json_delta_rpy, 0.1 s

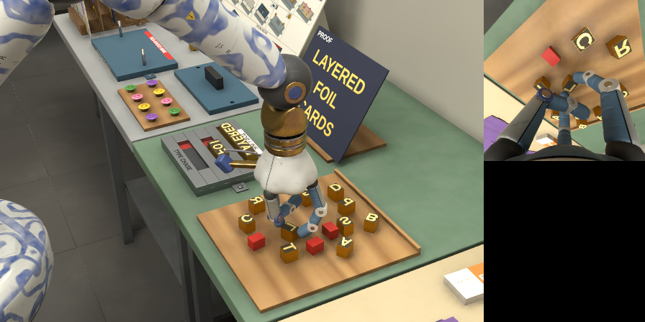R 463 -291 28, 0 0 -100, 100 3 0, 36, tips 0 29 103, 21 12 147, -21 13 146. Base. Camera -186 -798 689, 62 56 -54, 65 -76 -4

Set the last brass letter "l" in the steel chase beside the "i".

{"arm": {"grip": 0.24, "index": {"index_x": -2.5, "index_y": -0.9, "index_z": 0.0}, "middle": {"middle_x": 2.8, "middle_y": -2.1, "middle_z": 0.4}}}
